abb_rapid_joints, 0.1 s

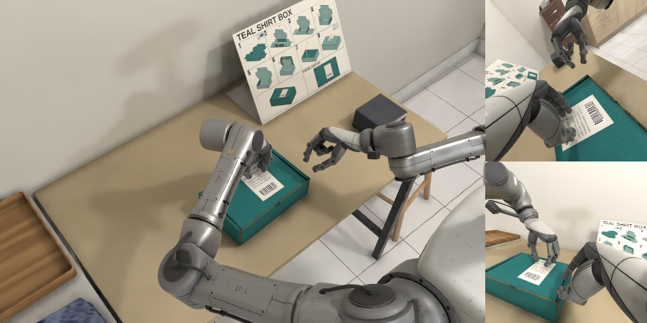R joints 22 59 -57 129 -3 -42 97, 543 -132 132, 21 54 -81, 96 5 28, 8, tips 16 33 134, 17 67 135, 7 47 80, -11 44 71. L joints 54 28 -50 93 76 -68 -27, 636 -13 100, 0 0 -100, -5 100 0, 30, tips 15 -29 134, 25 -73 135, 6 -76 136, -11 -74 131. Torso joints 760. Base. Camera 12 555 1148, 49 -41 -77, -63 -77 1
T_ROB_R: MoveAbsJ [22.3,58.5,-56.8,129.2,-2.6,-41.8,96.5], vmax, fine, tool0;
T_ROB_R: g_MoveTo 8.0;
T_ROB_R: Set_thumb [15.7,33.2,134.5];
T_ROB_R: Set_index [17.0,67.3,135.2];
T_ROB_R: Set_middle [7.0,47.5,79.7];
T_ROB_R: Set_ring [-10.6,43.7,71.0];
T_ROB_L: MoveAbsJ [53.8,28.3,-50.4,92.5,75.9,-68.4,-27.0], vmax, fine, tool0;
T_ROB_L: g_MoveTo 29.7;
T_ROB_L: Set_thumb [15.0,-28.6,133.5];
T_ROB_L: Set_index [24.9,-73.2,135.5];
T_ROB_L: Set_middle [6.4,-75.8,136.1];
T_ROB_L: Set_ring [-11.3,-74.4,131.2];
Set_torso [760.5];
Set_base [0.0,0.0,0.0];

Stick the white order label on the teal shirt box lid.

T_ROB_R: MoveAbsJ [23.2,64.0,-56.5,128.3,-1.5,-38.3,93.1], vmax, fine, tool0;
T_ROB_R: g_MoveTo 8.1;
T_ROB_R: Set_thumb [16.0,32.8,134.4];
T_ROB_R: Set_middle [7.0,47.6,79.7];
T_ROB_R: Set_ring [-10.6,43.7,71.1];
T_ROB_L: MoveAbsJ [52.0,29.2,-50.9,96.3,74.4,-68.1,-24.7], vmax, fine, tool0;
T_ROB_L: g_MoveTo 29.8;
T_ROB_L: Set_thumb [14.7,-28.4,133.3];
T_ROB_L: Set_index [24.9,-73.1,135.5];
T_ROB_L: Set_middle [6.4,-74.1,135.5];
T_ROB_L: Set_ring [-11.3,-74.8,131.2];
Set_base [-0.2,0.1,0.0];
